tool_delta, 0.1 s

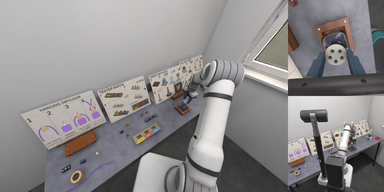R 378 634 576, 0 100 -1, 36 -1 -93, 42. Base. Camera 766, 0 71 70, 100 0 0

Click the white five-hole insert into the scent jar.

R500500500500500500490 B500500500
